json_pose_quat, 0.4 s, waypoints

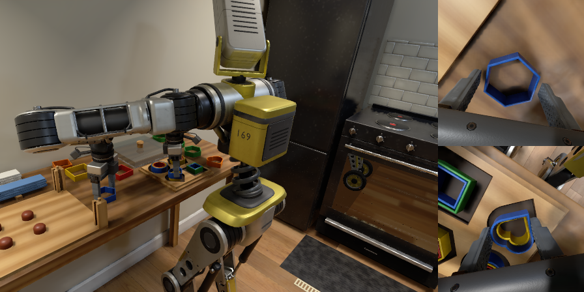R 266 24 46, -7 -7 -100, -74 68 0, 53. L 324 289 29, 0 0 -100, 54 -84 0, 81. Base. Camera -483 687 588, 59 -71 -39, -74 -67 10
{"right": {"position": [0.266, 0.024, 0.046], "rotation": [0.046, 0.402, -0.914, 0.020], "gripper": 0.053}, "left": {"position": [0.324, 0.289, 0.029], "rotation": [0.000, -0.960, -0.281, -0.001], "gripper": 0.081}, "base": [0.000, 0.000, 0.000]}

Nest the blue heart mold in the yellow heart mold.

{"right": {"position": [0.267, 0.024, 0.034], "rotation": [0.045, 0.403, -0.914, 0.020], "gripper": 0.048}, "left": {"position": [0.324, 0.289, 0.023], "rotation": [0.000, -0.960, -0.281, -0.002]}}
